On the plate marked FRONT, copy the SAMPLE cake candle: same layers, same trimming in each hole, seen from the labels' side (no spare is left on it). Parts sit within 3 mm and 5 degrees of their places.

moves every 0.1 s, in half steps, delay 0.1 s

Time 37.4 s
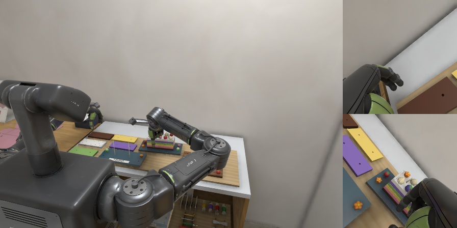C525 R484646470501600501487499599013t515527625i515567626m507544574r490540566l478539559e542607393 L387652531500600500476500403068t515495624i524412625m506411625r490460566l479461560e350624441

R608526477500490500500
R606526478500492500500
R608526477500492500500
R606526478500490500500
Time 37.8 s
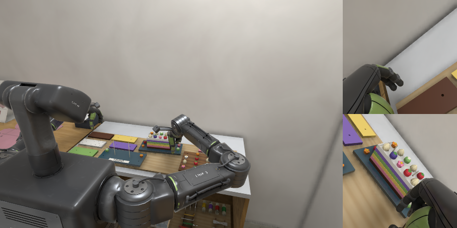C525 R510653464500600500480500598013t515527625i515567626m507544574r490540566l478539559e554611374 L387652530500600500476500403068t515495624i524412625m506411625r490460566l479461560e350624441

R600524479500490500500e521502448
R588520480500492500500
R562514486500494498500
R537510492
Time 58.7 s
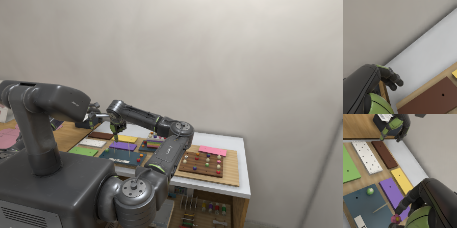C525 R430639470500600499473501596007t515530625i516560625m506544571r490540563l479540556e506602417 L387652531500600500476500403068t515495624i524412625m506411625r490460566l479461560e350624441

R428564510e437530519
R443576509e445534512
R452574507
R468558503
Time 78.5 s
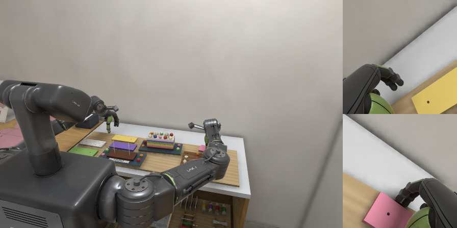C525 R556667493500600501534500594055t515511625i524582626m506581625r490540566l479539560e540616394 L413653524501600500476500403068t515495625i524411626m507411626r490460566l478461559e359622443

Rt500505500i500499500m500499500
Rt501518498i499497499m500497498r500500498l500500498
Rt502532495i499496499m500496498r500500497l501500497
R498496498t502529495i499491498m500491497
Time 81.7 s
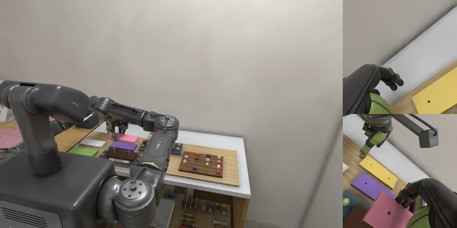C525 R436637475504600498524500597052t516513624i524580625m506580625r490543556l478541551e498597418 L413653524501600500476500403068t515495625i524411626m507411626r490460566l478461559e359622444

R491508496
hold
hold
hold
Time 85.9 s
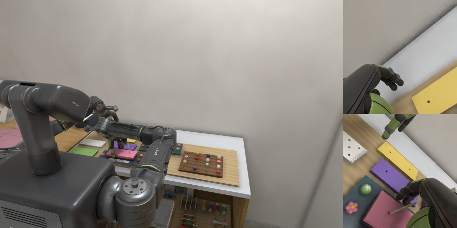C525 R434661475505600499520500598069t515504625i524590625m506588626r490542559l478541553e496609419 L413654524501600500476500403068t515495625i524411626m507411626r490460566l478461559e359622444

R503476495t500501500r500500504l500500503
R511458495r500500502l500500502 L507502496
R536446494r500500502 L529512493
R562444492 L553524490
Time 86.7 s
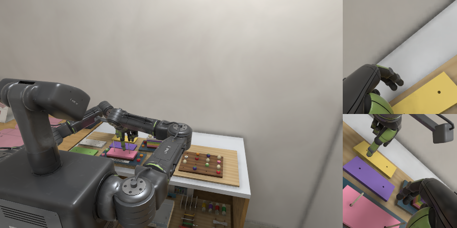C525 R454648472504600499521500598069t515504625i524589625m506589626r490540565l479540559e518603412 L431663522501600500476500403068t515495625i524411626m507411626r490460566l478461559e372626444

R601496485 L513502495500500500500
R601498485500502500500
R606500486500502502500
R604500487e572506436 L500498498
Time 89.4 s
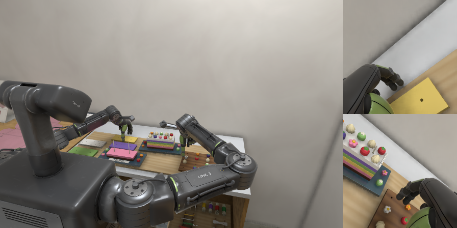C525 R520649463500600500524500597069t515504625i524589625m506589626r490540566l479539560e554607374 L434666521500600500476500403068t515495625i524411626m507411626r490460566l478461559e373627444

L498502498
hold
hold
L498500500
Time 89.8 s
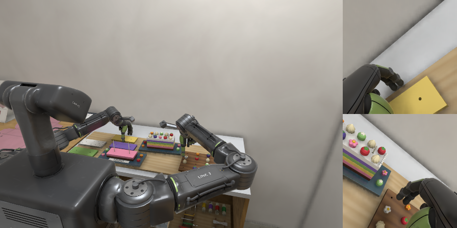C525 R520649463500600500524500597069t515504625i524589625m506589626r490540566l479539560e554607374 L434667521500600500476500403069t515495625i524411626m507411626r490460566l478461559e374627444

hold
L498498502
L499498504
hold
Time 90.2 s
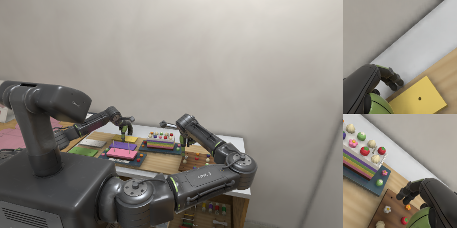C525 R520649463500600500524500597069t515504625i524589625m506589626r490540566l479539560e554607374 L434667522500600500476500403069t515496625i524411626m507411626r490460566l478461559e374627444

hold
L497498495502494500500
L496498493502490500500t500499500
L497500495500492500500
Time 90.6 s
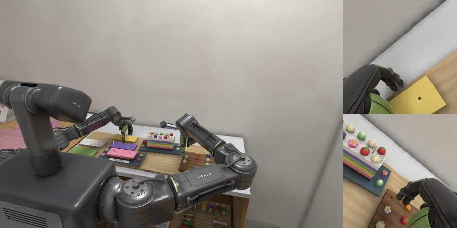C525 R520649463500600500524500597069t515504625i524589625m506589626r490540566l479539560e554607374 L434667522500600501479501402069t515495625i524411626m507411626r490460566l478461559e374628444

L497504497t500495500i499505500m500506500
Lt500489500i499511500m500512500
L500502498t500489500i500511500m500512500
Lt500503500i500511500m500512500
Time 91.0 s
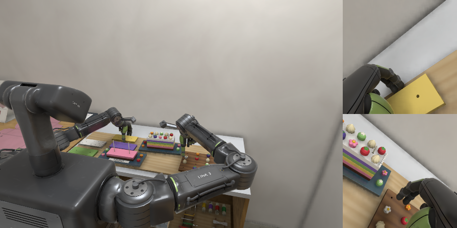C525 R520649463500600500524500597069t515504625i524589625m506589626r490540566l479539560e554607374 L434668522500600501481501402055t515489625i523419626m507419626r490460566l478461559e375628444

Lt500498500i500501500m499502499
Lt501485498i499504499m499505498r500500498l501500499
Lt502471496i499505499m499506497r500500497l501500497
Lt502470495i499510498m500511497
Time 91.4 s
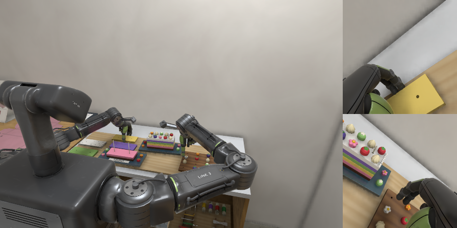C525 R520649463500600500524500597069t515504625i524589625m506589626r490540566l479539560e554607374 L434668522499600501481500402054t515490624i523421626m506421625r490460565l479461559e375628444

L498490498i499514498m500515497r500500497
L497480497i499515498r500500497l500500498
L499470488l500500498
L500466473i499514498r500500497l500499498
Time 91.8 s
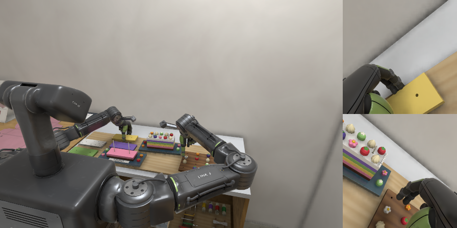C525 R520649463500600500524500597069t515504625i524589625m506589626r490540566l479539560e554607374 L434666521500600501481500402052t515488624i523421625m506421626r490460562l479460556e374627444

L505456450500502500500e473492500
L508448428t501472495r500499497l500499498e467490499
L510444420500504500500e471490500
L510444418e480490501
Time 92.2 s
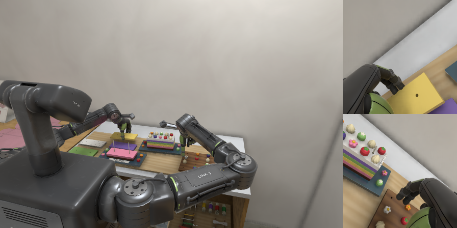C525 R520649463500600500524500597069t515504625i524589625m506589626r490540566l479539560e554607374 L436657509500600501480501402052t515488624i523421625m506421626r490460559l478459553e369626444

L509444416498504500500r500499498l500499498e486488501
L509442416e490484502
L511444415498504502500
L511446415
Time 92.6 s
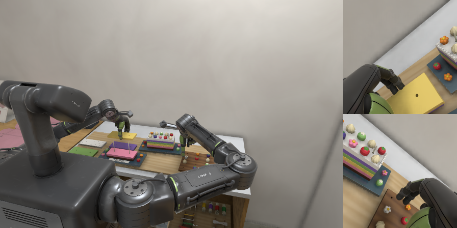C525 R520649463500600500524500597069t515504625i524589625m506589626r490540566l479539560e554607374 L438644489499600501477501403052t515488624i523421625m506421626r490459557l478458551e364623444

L510460420498502500500r500498499
L508480428498502500500
L506496447
L503502469498502500500
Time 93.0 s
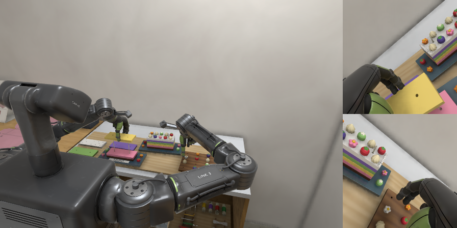C525 R520649462500600500524500597069t515504625i524589625m506589626r490540566l479539560e554607374 L440639475499600501476501403052t515488624i523421625m506421626r490457556l478458551e365622445

L501502485
L499500494
hold
hold
hold
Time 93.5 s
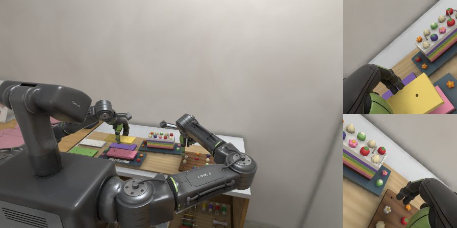C525 R520649463500600500524500597069t515504625i524589625m506589626r490540566l479539560e554607374 L441639473499600500475500403052t515488624i523421625m506421626r490457556l478458551e366623445

L500498500502498502500e500490502
L500498502503494505500e501482504
L500502502
L498504500e494490501
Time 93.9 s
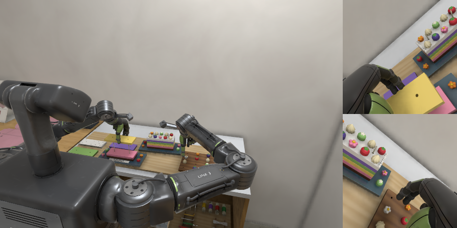C525 R520649463500600500524500597069t515504625i524589625m506589626r490540566l479539560e554607374 L441640473497600501478500403052t515488624i523421625m506421626r490457556l478458551e366620445

L498506498e490494500
L498504498
L497504497
L498506498
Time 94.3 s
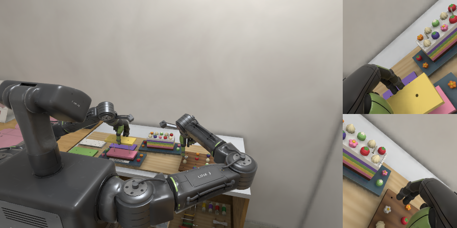C525 R520649463500600500524500597069t515504625i524589625m506589626r490540566l479539560e554607374 L441641473497600501478500403052t515488624i523421625m506421626r490457556l478458551e365620445

L498506498
L498506498
hold
hold
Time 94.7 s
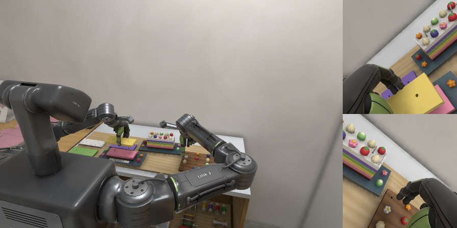C525 R520649463500600500524500597069t515504625i524589625m506589626r490540566l479539560e554607374 L441643473497600501478500403052t515488624i523421625m506421626r490457556l478458551e365620445

hold
L498510498
L498526498
L498540498
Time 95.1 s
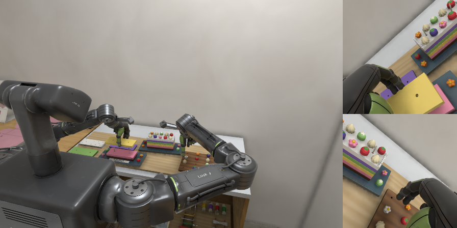C525 R520649463500600500524500597069t515504625i524589625m506589626r490540566l479539560e554607374 L441645473497600501478500403052t515488624i523421625m506421626r490457556l478458551e365621445

L498546498
L498544498
L498538498
L498526498
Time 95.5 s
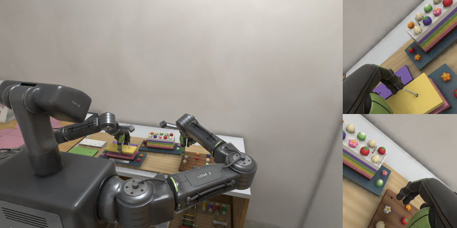C525 R520649463500600500524500597069t515504625i524589625m506589626r490540566l479539560e554607374 L441655473496600501478500403052t515488624i523421625m506421626r490457556l478458551e363627443

L498516498t501479497i499510499m500511497
L498506498t500493500i500503500m500504500
Lt500501500i500499500m500499500
L498498498t500503500i500497500m500497500
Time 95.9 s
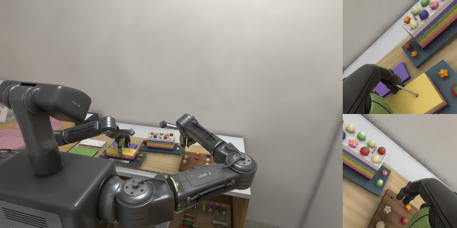C525 R520649463500600500524500597069t515504625i524589625m506589626r490540566l479539560e554607374 L441658473497600501478500403054t515489625i524420626m507420626r490457556l478458551e363629443

Lt500504500i500495500m500495500
Lt500507500i500491500m500490500r500502504l500502504
Lt500505500i500493500m500493500l500501503
Lt500502500i500496500m500496499r500502507l501502506
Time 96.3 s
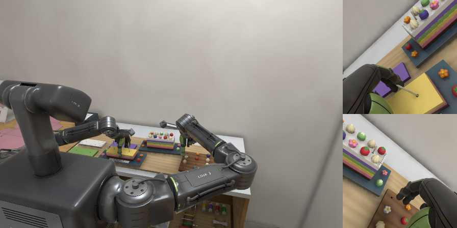C525 R520649463500600500524500597069t515504625i524589625m506589626r490540566l479539560e554607374 L441658473497600501478500403067t515495625i524413626m507413626r490458558l478459553e363629443

L498492498r500500504l500500503
L498476498r500500502l500500503
L490460500r500500502l500500502
L470450503e476472503
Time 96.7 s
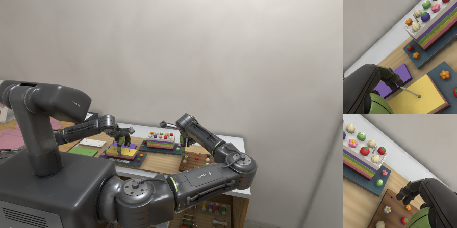C525 R520649463500600500524500597069t515504625i524589625m506589626r490540566l479539560e554607374 L441655473497600501478500403069t515496625i524411626m507411625r490459562l478460557e363628443

L446458508500500498500e452474497
L423482513r500500502l501500501
L407504517500502498500
L402518518
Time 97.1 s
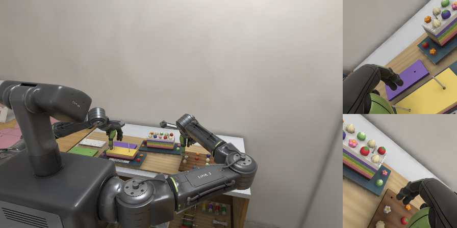C525 R520649463500600500524500597069t515504625i524589625m506589626r490540566l479539560e554607374 L425650477497600501477501403069t515495625i524411626m507411625r490459565l479460559e348624440

L404524518500500498500r500501501l500501501
L406530517500500498500
L406532517500502498500
L406532517
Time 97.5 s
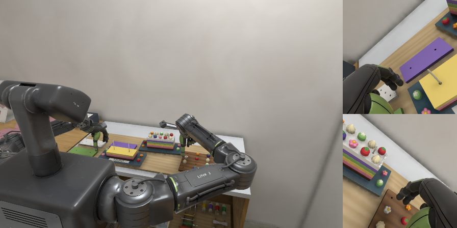C525 R520649463500600500524500597069t515504625i524589625m506589626r490540566l479539560e554607374 L407655481498600501476501403069t515495625i524411626m507411625r491460566l479461560e334626433

L409532515498500498500e435490447
L419528514e447484455
L435522511500500498500e461490462
L457516508
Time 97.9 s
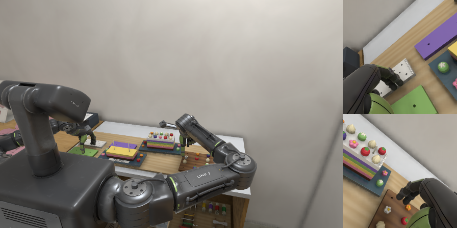C525 R520649463500600500524500597069t515504625i524589625m506589626r490540566l479539560e554607374 L389662484499600500476500403069t515495625i524411626m507411625r491460566l479461560e319624421

L474508504
L490500500
L498498498
hold
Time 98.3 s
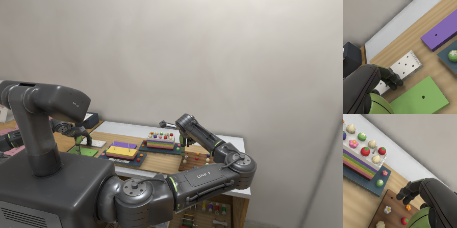C525 R520649463500600500524500597069t515504625i524589625m506589626r490540566l479539560e554607374 L384664485500600500476500403069t515495625i524411626m507411625r491460566l479461560e316624417

hold
hold
hold
L502498498
L503498497
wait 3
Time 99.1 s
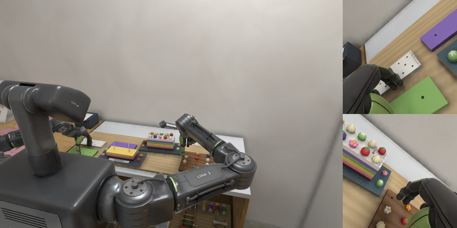C525 R520649463500600500524500597069t515504625i524589625m506589626r490540566l479539560e554607374 L384664485500600500476500403069t515495625i524411626m507411625r491460566l479461560e316624418

L502502498
L503508495
L503514495502502502500
L501514496
L500510498500500500500
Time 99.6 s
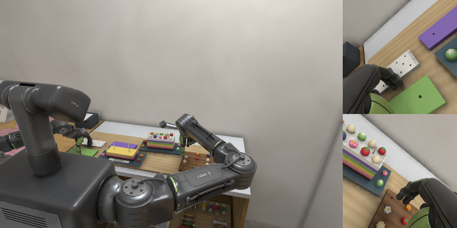C525 R520649463500600500524500597069t515504625i524589625m506589626r490540566l479539560e554607374 L384666485499600501475500403069t515495625i524411626m507411625r491460566l479461560e316625417

L498506498t500495500i500505500m500506500
L500502498t500489500i500511500m500512500
L500500498i500511500m500512500
Lt500490500i500511500m500512500
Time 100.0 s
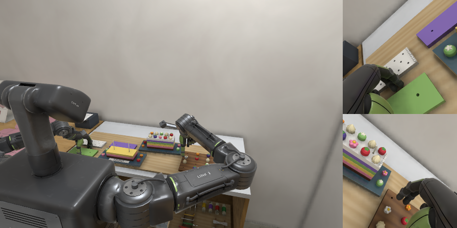C525 R520649463500600500524500597069t515504625i524589625m506589626r490540566l479539560e554607374 L384668485499600500475500403060t515491625i524416626m507416625r491460566l479461560e316625417

Lt500497500i500501500m500501500
Lt501486498i499504499m499505498r500499498l500499498
Lt502475496i499508498m499508497r500500497l501500497
Lt502473495i499511498m499511497
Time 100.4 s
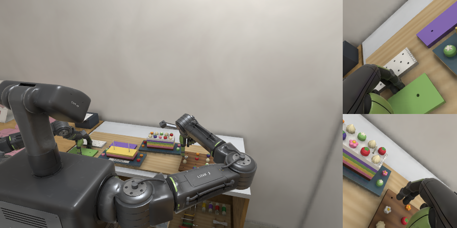C525 R520649463500600500524500597069t515504625i524589625m506589626r490540566l479539560e554607374 L384668485499600501475500403054t515489625i524420626m507420626r490460566l479461559e316625417

L500490498t502473495i499515498m500515497r500500497l501499497
L502480498r500500497l501500497
L509468496t501474495
L519460494t501473495r499500497l500500498
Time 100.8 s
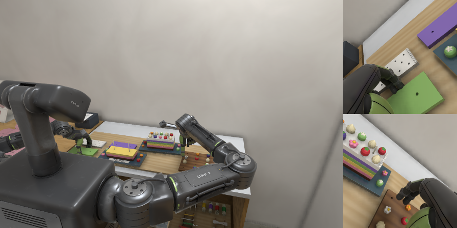C525 R520649463500600500524500597069t515504625i524589625m506589626r490540566l479539560e554607374 L385666485499600500475500403052t515488624i523420625m507421625r491460561l479461555e316625418

L541446491
L560434486r500500497l500500498
L570426484
L572426484r500499498l500499498
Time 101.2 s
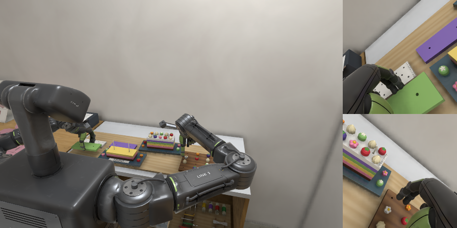C525 R520649463500600500524500597069t515504625i524589625m506589626r490540566l479539560e554607374 L393656483500600501475500403052t515488625i524420625m507421625r490460559l479460553e321624423

L570428484
L572432484e565472551
L578452482e570474548
L586472480500500502500r500499499l500499499
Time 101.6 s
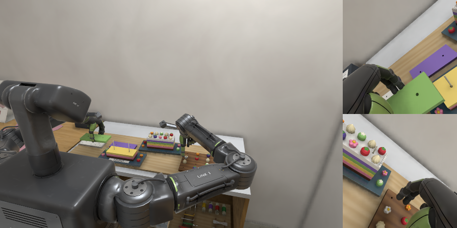C525 R520649463500600500524500597069t515504625i524589625m506589626r490540566l479539560e554607374 L408641480500600500475500403052t515488625i524420625m507421625r490459557l479459552e334620434

L592488479
L596494478
L588500480r499498499
L574500483
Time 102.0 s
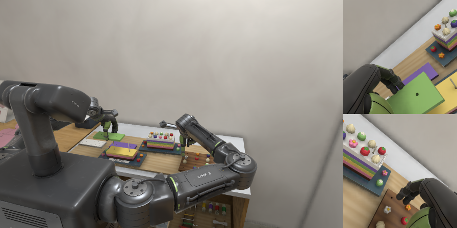C525 R520649463500600500524500597069t515504625i524589625m506589626r490540566l479539560e554607374 L428637476499600500476500403052t515488625i524420625m507421625r490458556l478459551e352617443

L548506487
L525510492
L509508496
hold
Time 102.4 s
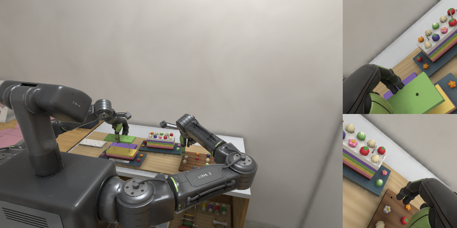C525 R520649463500600500524500597069t515504625i524589625m506589626r490540566l479539560e554607374 L440639473499600500476500403052t515488625i524420625m507421625r490457556l478458551e363618445

hold
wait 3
L494498499
hold
hold
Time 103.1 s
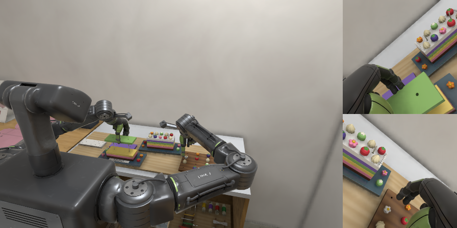C525 R520649463500600500524500597069t515504625i524589625m506589626r490540566l479539560e554607374 L441639473499600500475500403052t515488625i524420625m507421625r490457556l478458551e363618445

hold
L498496498500502502500
L500498500501502504500
L500500500
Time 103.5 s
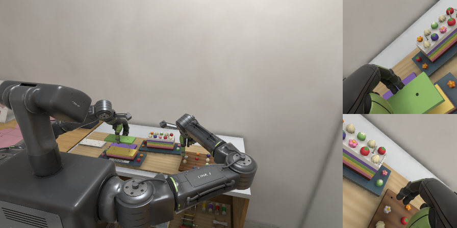C525 R520649463500600500524500597069t515504625i524589625m506589626r490540566l479539560e554607374 L440639473498600500475500403052t515488625i524420625m507421625r490457556l478458551e363618445

L500504498500500502500
L498506498
L498506498
L496504499
